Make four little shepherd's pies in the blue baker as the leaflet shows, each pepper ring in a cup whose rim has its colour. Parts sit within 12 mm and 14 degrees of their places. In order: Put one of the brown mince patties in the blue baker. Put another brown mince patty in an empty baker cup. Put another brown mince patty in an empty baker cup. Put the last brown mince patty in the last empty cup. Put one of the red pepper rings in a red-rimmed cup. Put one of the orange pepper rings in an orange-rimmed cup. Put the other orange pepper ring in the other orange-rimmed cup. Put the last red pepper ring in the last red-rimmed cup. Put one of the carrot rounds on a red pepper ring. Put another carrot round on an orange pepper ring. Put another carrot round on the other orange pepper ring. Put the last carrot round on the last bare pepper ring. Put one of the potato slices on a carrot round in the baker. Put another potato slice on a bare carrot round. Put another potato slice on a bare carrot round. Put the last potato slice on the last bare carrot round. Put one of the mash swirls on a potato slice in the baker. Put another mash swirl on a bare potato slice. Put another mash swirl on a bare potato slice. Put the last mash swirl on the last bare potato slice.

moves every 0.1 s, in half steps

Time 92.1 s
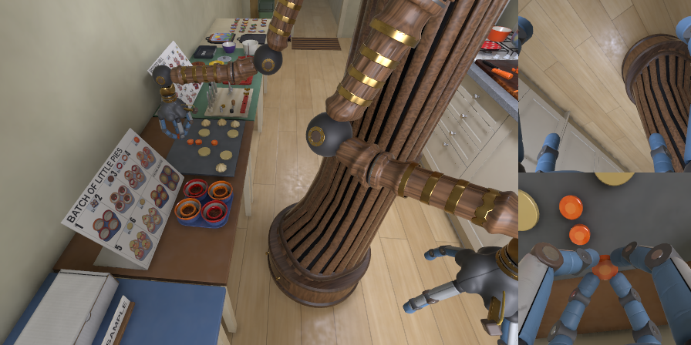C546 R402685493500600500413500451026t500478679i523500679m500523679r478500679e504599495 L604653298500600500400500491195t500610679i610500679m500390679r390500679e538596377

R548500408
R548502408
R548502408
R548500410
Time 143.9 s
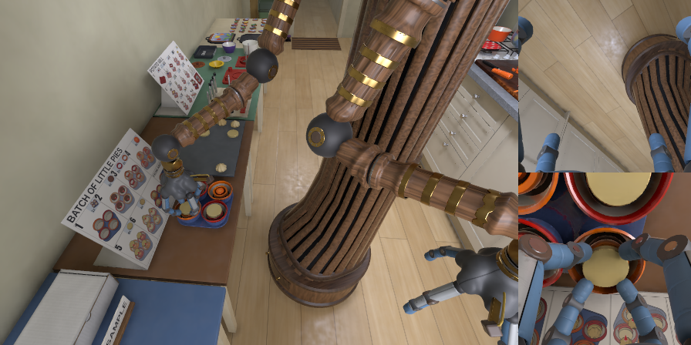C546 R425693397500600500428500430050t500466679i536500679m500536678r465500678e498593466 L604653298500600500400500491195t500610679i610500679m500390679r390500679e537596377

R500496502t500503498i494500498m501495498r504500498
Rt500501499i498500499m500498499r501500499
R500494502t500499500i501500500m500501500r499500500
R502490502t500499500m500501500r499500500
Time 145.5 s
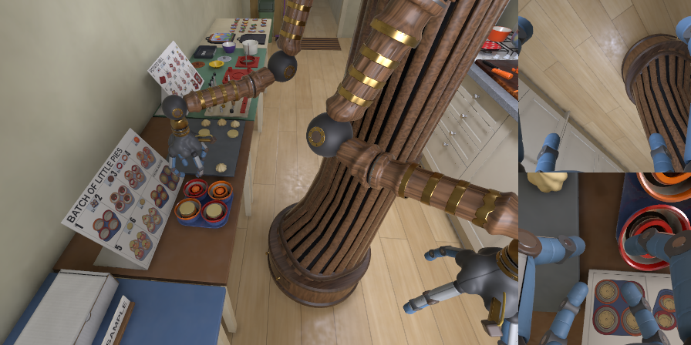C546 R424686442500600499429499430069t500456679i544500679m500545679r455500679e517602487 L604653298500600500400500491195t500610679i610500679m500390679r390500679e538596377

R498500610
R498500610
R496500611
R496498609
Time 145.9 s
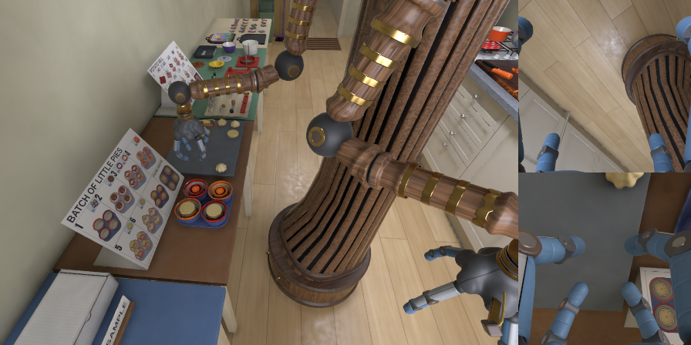C546 R423686467500600499429499430069t500456679i544500679m500545679r455500679e523604492 L604653298500600500400500491195t500610679i610500679m500390679r390500679e538596377

R498500608
R498500608
R498498608
R498500610
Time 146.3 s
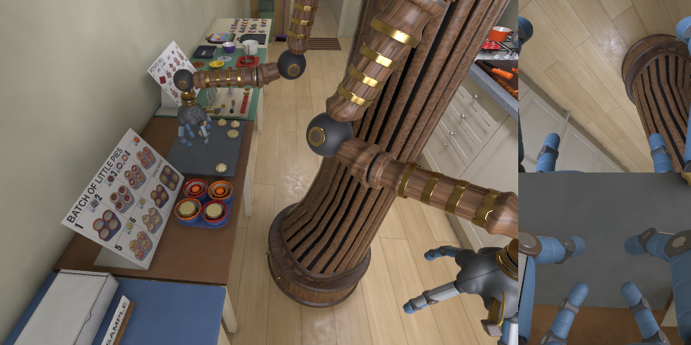C546 R422686491500600499429499430069t500456679i544500679m500545679r455500679e526604495 L604653298500600500400500491195t500610679i610500679m500390679r390500679e537596377

R498504610
R498506606
R499510600
R499512592
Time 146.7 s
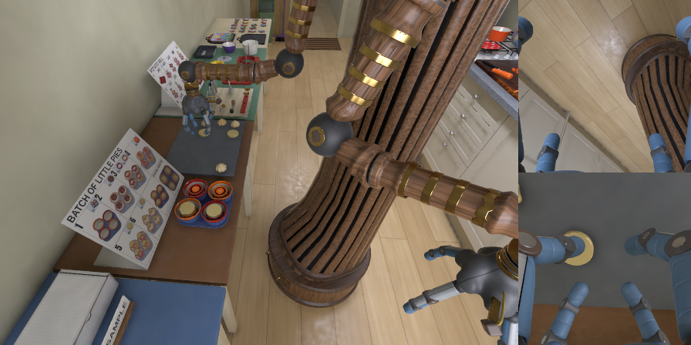C546 R422688514500600499429500430069t500456679i544500679m500545679r455500679e524604497 L604653298500600500400500491195t500610679i610500679m500390679r390500679e537596377

R499512571
R499510551
R501506528
hold
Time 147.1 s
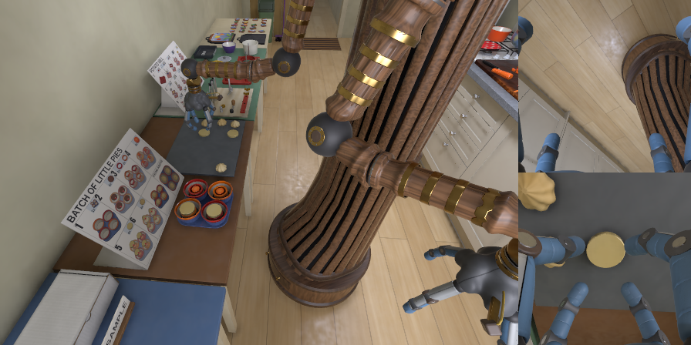C546 R421690523500600499428500430069t500456679i544500679m500545679r455500679e522603499 L603653298500600500400500491195t500610679i610500679m500390679r390500679e537596377

hold
hold
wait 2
R502498500
hold
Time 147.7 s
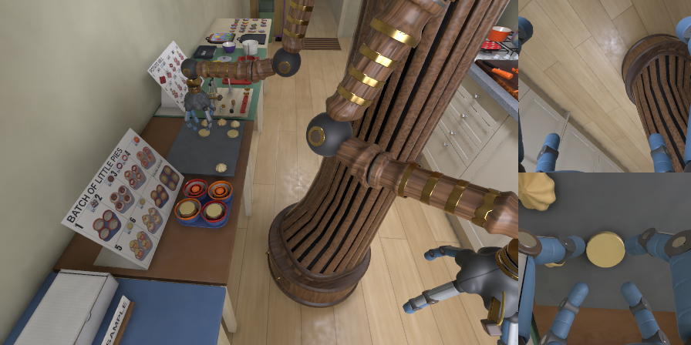C546 R421690523500600500428500430069t500456679i544500679m500545679r455500679e522603499 L603653298500600500400500491195t500610679i610500679m500390679r390500679e537596377

hold
R502520498
R503540495
R502544498
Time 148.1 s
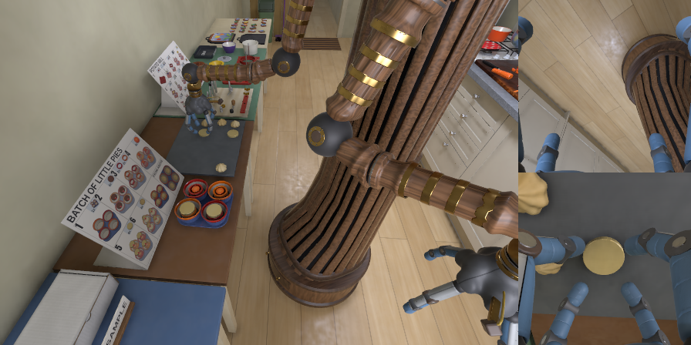C546 R422696522500600500428500430069t500456679i544500679m500545679r455500679e521603499 L604653298500600500400500491195t500610679i610500679m500390679r390500679e537596377

R500538500
R502528502
R504516501
hold
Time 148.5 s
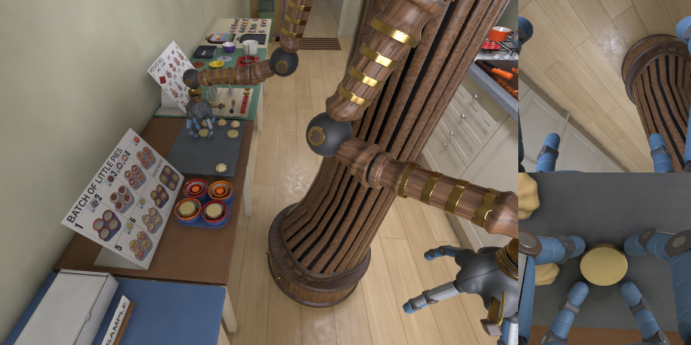C546 R421701522500600500428500430069t500456679i544500679m500544679r456500678e519603499 L603653298500600500400500491195t500610679i610500679m500390679r390500679e537596377

hold
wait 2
Rt500504500i496500500m500496500r504500500
hold
Rt500504500i495500500m500496500r504500500
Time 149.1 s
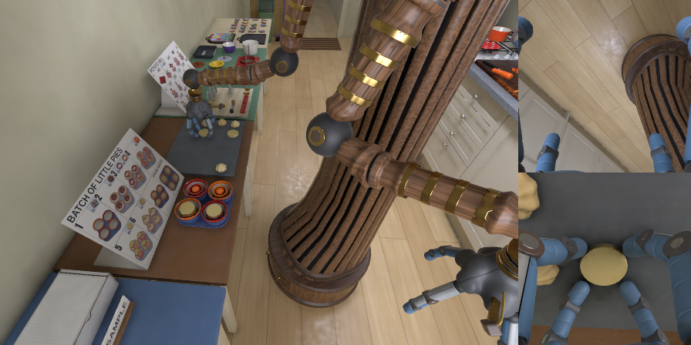C546 R421701522500600500428500430063t500459679i541500679m500541679r458500678e519603499 L604653298500600500400500491195t500610679i610500679m500390679r390500679e537596377

Rt500504500i496500500m500496500r504500500
Rt500504500i496500500m500496500r504500500
Rt500504500i496500500m500496500r504500500
Rt500504500i496500500m500496500r504500500
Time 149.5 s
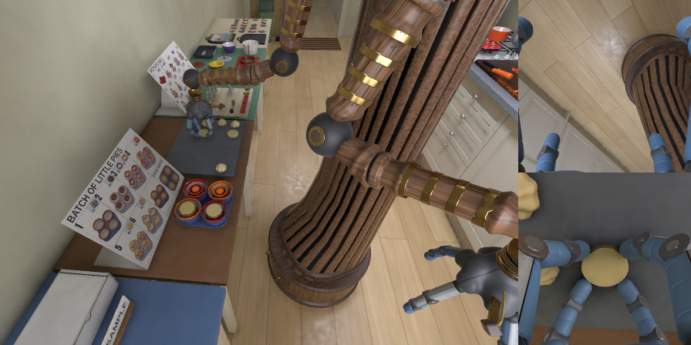C546 R421701522500600500428500430054t500463679i537500679m500537679r463500678e519603499 L604653298500600500400500491195t500610679i610500679m500390679r390500679e537596377

R502502500t500504500i496500500m500496500r504500500
Rt500499500i501500500m500501500r504500500
Rt500502499i498500499m500498499r502500499
Rt500505498i493500497m500493497r506500497
Ri492500497
R504496499
R504484499
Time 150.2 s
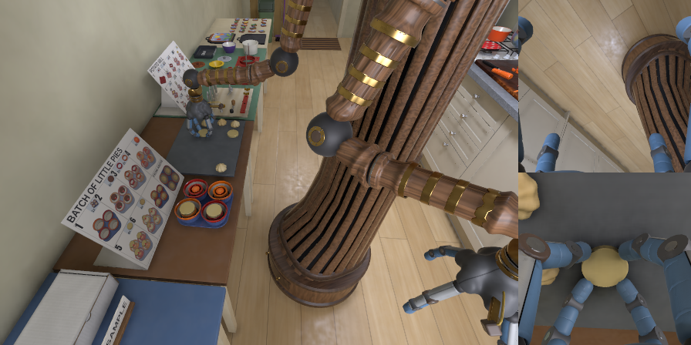C546 R421701522500600500428500430051t500465678i536500678m500536678r465500678e519603499 L603653298500600500400500491195t500610679i610500679m500390679r390500679e537596377

R502464502
R502444500
R507436482
R517440450
